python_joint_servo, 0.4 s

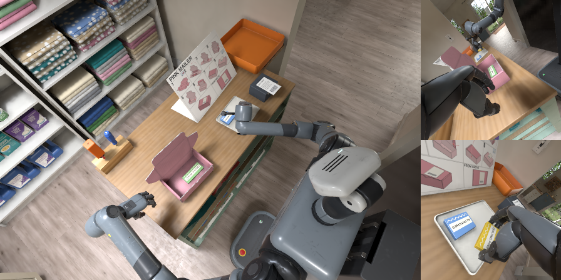R joints 9 45 -24 113 8 -104 96, 512 -368 927, 1 0 -100, 39 -92 0, 65, tips 17 6 124, 27 88 125, 6 88 125, -16 83 121. L joints 32 43 -8 85 92 -100 -70, 563 268 991, 0 -12 -99, 9 99 -12, 34, tips 17 -21 124, 26 -72 125, 6 -72 124, -15 -72 121. Torso joints 720. Base. Camera 181 250 1970, 32 -35 -88, -80 -59 -6
right.servo_j([0.158, 0.783, -0.415, 1.970, 0.132, -1.812, 1.668])
right.gripper.move(0.065)
right.move_thumb(0.017, 0.006, 0.124)
right.move_index(0.027, 0.088, 0.125)
right.move_middle(0.006, 0.088, 0.125)
right.move_ring(-0.016, 0.083, 0.121)
left.servo_j([0.552, 0.759, -0.133, 1.492, 1.603, -1.748, -1.228])
left.gripper.move(0.034)
left.move_thumb(0.017, -0.021, 0.124)
left.move_index(0.026, -0.072, 0.125)
left.move_middle(0.006, -0.072, 0.124)
left.move_ring(-0.015, -0.072, 0.121)
torso.move(0.720)
base.move(0.000, 0.000, 0.000)

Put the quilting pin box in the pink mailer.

right.servo_j([0.167, 0.788, -0.400, 1.993, 0.145, -1.840, 1.648])
right.gripper.move(0.051)
right.move_thumb(0.018, 0.020, 0.124)
right.move_index(0.026, 0.080, 0.125)
right.move_middle(0.006, 0.083, 0.124)
right.move_ring(-0.016, 0.082, 0.121)
left.move_ring(-0.015, -0.073, 0.121)
